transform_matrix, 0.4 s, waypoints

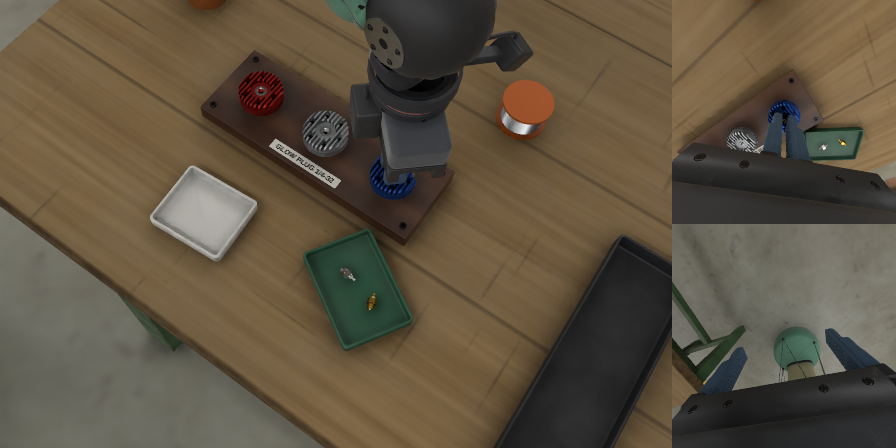R 641 4 236, 0 0 -100, 0 -100 0, 110. L 721 735 49, 0 0 -100, 74 -67 0, 8. Camera 873 446 619, -25 33 -91, 76 65 3
right matrix: 1.000 0.000 -0.002 0.641 0.000 -1.000 -0.002 0.004 -0.002 0.002 -1.000 0.236; gripper: 0.110
left matrix: 0.674 0.739 -0.003 0.721 0.739 -0.674 -0.002 0.735 -0.004 -0.001 -1.000 0.049; gripper: 0.008

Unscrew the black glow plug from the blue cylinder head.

right matrix: 1.000 0.000 -0.001 0.641 0.000 -1.000 -0.001 0.004 -0.001 0.001 -1.000 0.236
left matrix: -0.198 0.980 0.005 0.721 0.980 0.198 -0.001 0.736 -0.002 0.005 -1.000 0.048; gripper: 0.000
